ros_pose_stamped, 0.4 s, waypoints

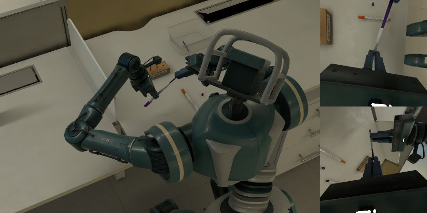R 395 -28 188, 52 57 -64, 12 69 72, 4. L 414 64 111, -9 -42 -90, -98 19 1, 8. Base. Camera -682 635 1466, 58 -31 -76, -47 -88 0
right_pose: {position: {x: 0.3953, y: -0.0276, z: 0.1879}, orientation: {x: 0.161, y: 0.890, z: 0.361, w: 0.226}}
right_gripper: {position: 0.0038}
left_pose: {position: {x: 0.4137, y: 0.0641, z: 0.1115}, orientation: {x: 0.623, y: -0.750, z: 0.138, w: 0.175}}
left_gripper: {position: 0.0076}
base: {forward: 0.0000, left: 0.0000, turn_left: 0.000}

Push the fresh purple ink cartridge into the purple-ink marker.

right_pose: {position: {x: 0.3999, y: -0.0057, z: 0.1647}, orientation: {x: 0.159, y: 0.891, z: 0.364, w: 0.222}}
right_gripper: {position: 0.0000}
left_pose: {position: {x: 0.4135, y: 0.0641, z: 0.1114}, orientation: {x: 0.621, y: -0.752, z: 0.138, w: 0.174}}
left_gripper: {position: 0.0003}
base: {forward: 0.0001, left: -0.0002, turn_left: 0.000}
